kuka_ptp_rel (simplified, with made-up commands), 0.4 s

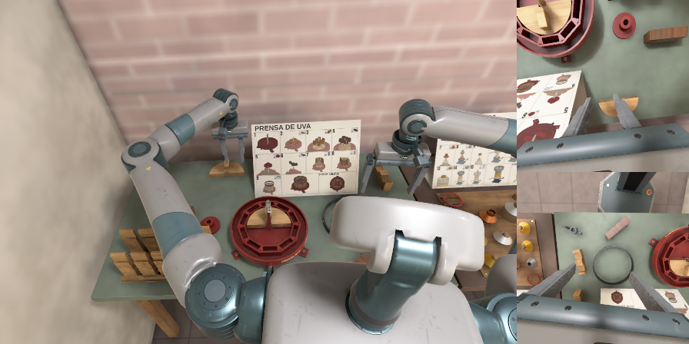R joints 103 40 -86 119 104 -95 80, 500 -164 250, 0 0 -100, 0 100 0, 128. L joints 93 44 -91 78 -87 92 -138, 698 350 156, -1 -1 -100, -14 99 -1, 50. Torso joints 653. Base. Camera -113 122 925, 69 12 -71, 12 -99 -5

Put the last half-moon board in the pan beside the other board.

R: PTP_REL {A1 0.03, A2 -0.01, A3 0.01, A4 0.06, A5 0.02, A6 0.00, A7 0.07}
L: PTP_REL {A1 -4.80, A2 -7.26, A3 0.00, A4 -22.85, A5 -1.22, A6 -4.16, A7 -15.57}
